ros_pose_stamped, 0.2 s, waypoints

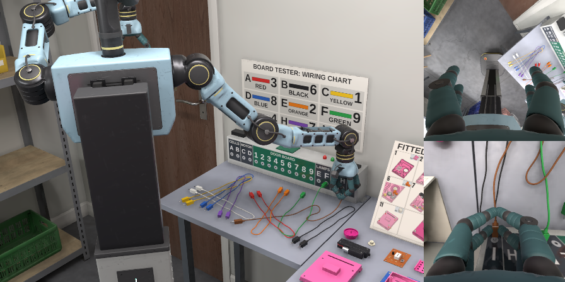R 100 -727 59, -3 -4 -100, 70 71 -5, 0, tips 19 -1 129, 19 8 131, -19 12 131, -19 -9 131. L 410 -31 530, 0 0 -100, 0 -100 0, 112, tips 19 66 131, 19 -66 131, -19 -66 131, -19 66 131. Base. Camera -1314 -152 936, 91 -8 -40, -11 -99 -5
right_pose: {position: {x: 0.1001, y: -0.7273, z: 0.0586}, orientation: {x: -0.378, y: -0.926, z: 0.023, w: 0.009}}
right_gripper: {position: 0.0000}
right_thumb: {thumb_x: 0.0188, thumb_y: -0.0008, thumb_z: 0.1290}
right_index: {index_x: 0.0186, index_y: 0.0083, index_z: 0.1306}
right_middle: {middle_x: -0.0186, middle_y: 0.0121, middle_z: 0.1305}
right_ring: {ring_x: -0.0186, ring_y: -0.0090, ring_z: 0.1309}
left_pose: {position: {x: 0.4105, y: -0.0315, z: 0.5302}, orientation: {x: -1.000, y: 0.000, z: 0.001, w: 0.001}}
left_gripper: {position: 0.1117}
left_thumb: {thumb_x: 0.0186, thumb_y: 0.0661, thumb_z: 0.1310}
left_index: {index_x: 0.0186, index_y: -0.0661, index_z: 0.1310}
left_middle: {middle_x: -0.0186, middle_y: -0.0661, middle_z: 0.1310}
left_ring: {ring_x: -0.0186, ring_y: 0.0661, ring_z: 0.1310}
base: {forward: 0.0000, left: 0.0000, turn_left: 0.000}

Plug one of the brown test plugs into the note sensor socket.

right_pose: {position: {x: 0.1052, y: -0.7326, z: 0.0585}, orientation: {x: -0.378, y: -0.925, z: 0.023, w: 0.008}}
right_gripper: {position: 0.0002}
right_thumb: {thumb_x: 0.0187, thumb_y: 0.0242, thumb_z: 0.1109}
right_index: {index_x: 0.0186, index_y: -0.0314, index_z: 0.0985}
right_middle: {middle_x: -0.0186, middle_y: -0.0275, middle_z: 0.1004}
right_ring: {ring_x: -0.0186, ring_y: 0.0305, ring_z: 0.0988}
left_pose: {position: {x: 0.4105, y: -0.0316, z: 0.5302}, orientation: {x: -1.000, y: 0.000, z: 0.001, w: 0.001}}
base: {forward: 0.0001, left: -0.0001, turn_left: 0.000}
